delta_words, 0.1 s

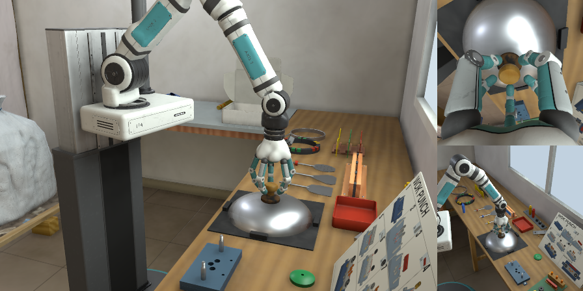R 162 479 1105, 0 100 0, -6 0 -100, 57, tips 0 -36 147, 35 -11 147, 22 29 146, -22 30 147, -34 -11 147. Base. Camera 578, 0 31 95, 100 -1 0

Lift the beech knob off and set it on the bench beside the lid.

R right 0 cw 26 open 1t500500500i501500500m500500501r500500500l500500500 B500500500
